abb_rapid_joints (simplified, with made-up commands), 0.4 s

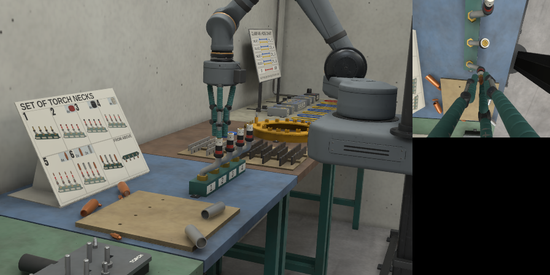R joints 59 -71 24 115 -13 49 -139, 460 -62 174, -1 0 -100, -66 -75 1, 17. Torso joints 887. Base. Camera -125 1324 475, 40 -89 -21, -91 -42 3
MoveAbsJ [58.6,-71.3,23.8,114.7,-12.7,48.9,-139.1], v10, fine, tool0;
g_MoveTo 17.1;
Set_torso [886.7];
Set_base [0.0,0.0,0.0];

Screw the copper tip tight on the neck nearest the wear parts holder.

MoveAbsJ [58.5,-71.2,23.9,114.6,-12.7,49.0,-139.3], v10, fine, tool0;
g_MoveTo 0.1;
